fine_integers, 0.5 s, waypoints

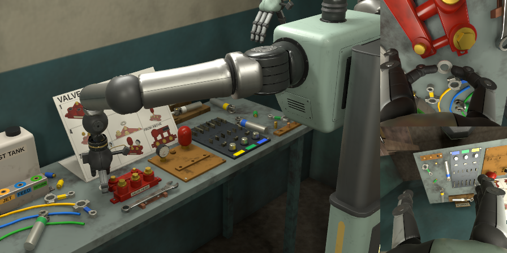R 476 -240 397, 0 0 -100, 0 100 0, 126, tips 0 -75 145, 23 74 147, 0 74 147, -23 74 147. L 515 490 27, 0 0 -100, -91 40 0, 24, tips 0 23 129, 23 -91 139, 0 -18 130, -23 -92 138. Base. Camera -693 1105 873, 70 -57 -43, -64 -77 -3
47564,-23985,39658,-3,-31398,42,12610,0,-7533,14508,2303,7365,14673,0,7365,14673,-2303,7365,14673,51457,49014,2683,17111,-26280,26,2373,0,2300,12903,2303,-9071,13883,0,-1843,12998,-2303,-9152,13828,0,0,0

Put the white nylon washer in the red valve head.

47594,-24090,39593,-2,-31401,14,12610,0,-7528,14510,2303,7360,14675,0,7360,14675,-2303,7360,14675,53735,43835,4788,12032,-28950,15,908,0,1948,12757,2303,-9057,13940,0,-1475,12852,-2303,-9135,13878,-4,-2,-1
